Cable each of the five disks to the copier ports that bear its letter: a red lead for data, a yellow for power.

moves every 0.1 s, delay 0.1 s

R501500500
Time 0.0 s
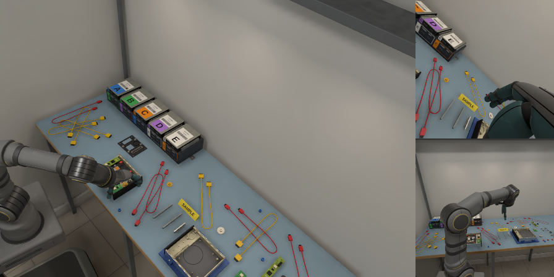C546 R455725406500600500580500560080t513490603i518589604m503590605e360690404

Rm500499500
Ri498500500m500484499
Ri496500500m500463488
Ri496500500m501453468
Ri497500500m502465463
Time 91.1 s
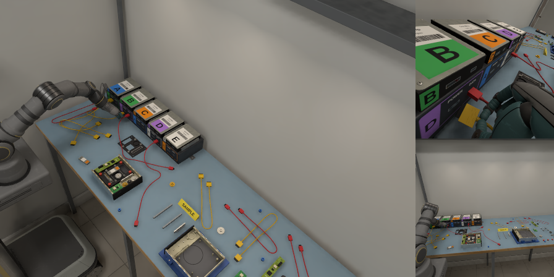C546 R415792564517590540579511440000t515533591i516545593m505537553e370708494

R502500501510499514500
R501500501
hold
hold
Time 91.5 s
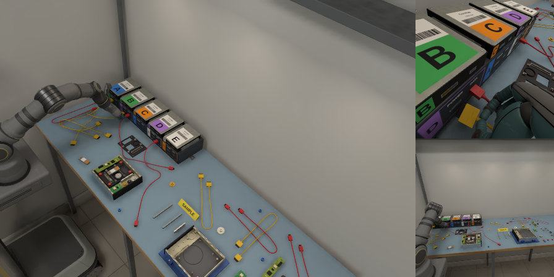C546 R415792564504587549577528443000t515533591i516545593m505537553e374707489

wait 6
R501501500
hold
hold
hold
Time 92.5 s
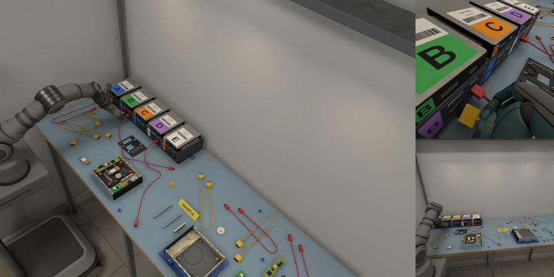C546 R415792565504587549577529443000t515533591i516545593m505537553e374707488

R501500500502500504500
R501501500504500507500
R501501500507499511500
R502501500508499512500
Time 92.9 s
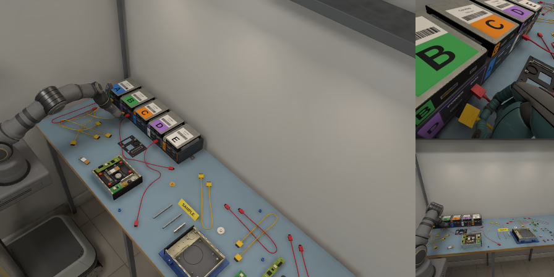C546 R415792565500586551576533443000t515533591i516545593m505537553e375707487

R501501500507499510500
R501500500504499506500
hold
hold
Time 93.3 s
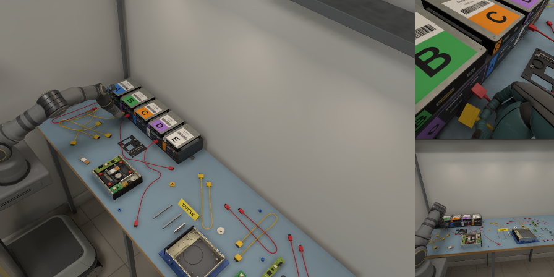C546 R415792565492582556573543447000t515533591i516545593m505537553e377708484

hold
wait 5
R501501501
R501502501
R501502502
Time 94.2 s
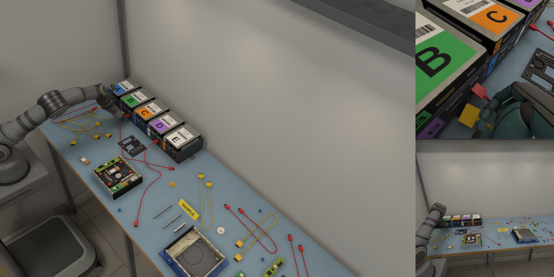C546 R415792565492582556573544447000t515533591i516545593m505537553e378708483

R502502502
R503502503
R504501504
R503500504
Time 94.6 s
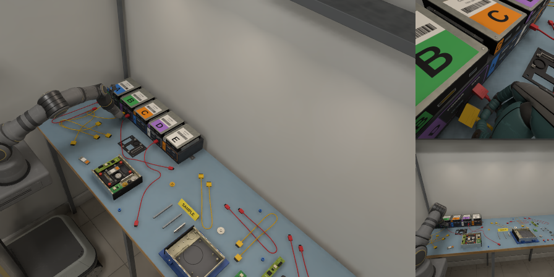C546 R415793565492582556573544447000t515533591i516545593m505537553e378709484

R503499504500501500500
R502498503500506500500
R501498503501511500500
R501498503501515500500
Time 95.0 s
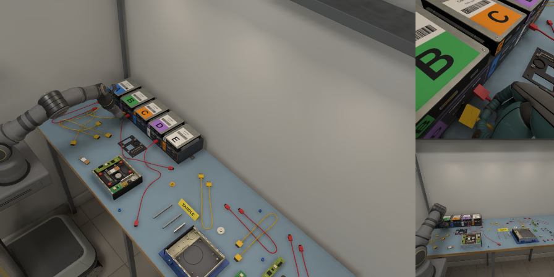C546 R415793566494582556570544443000t515533591i516545593m505537553e377710485

R500498503501518500500
R500498504500517500500
R499499505500515501500
R500499506499510501500
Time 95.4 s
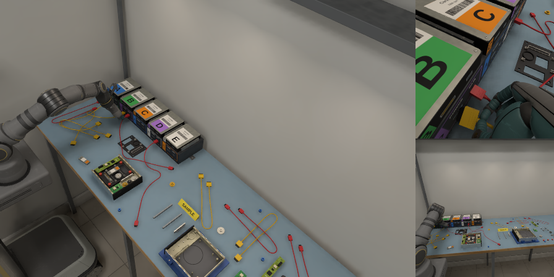C546 R415792566503582557560544433000t515533591i516545593m505537553e376710487

R502499506
R503499506
R503499505500500500500
hold
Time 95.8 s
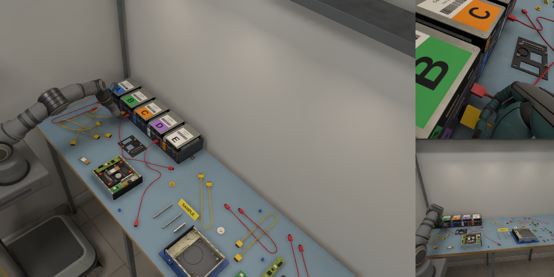C546 R415792567506583556555544429000t515533591i516545593m505537553e375711490

hold
hold
Rt501510495
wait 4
R502500502
R500500500
R498500498
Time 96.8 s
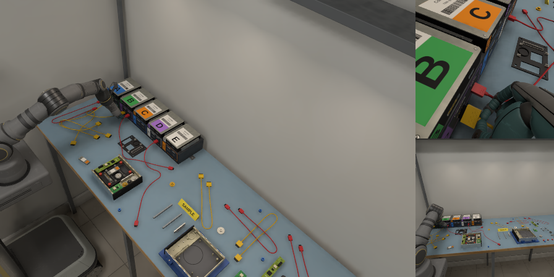C546 R415792568506583556556544430000t515533591i516545592m505537553e375711490

R497499496
R497499497
Rt501509495i501492495
Rt501506496i501494496
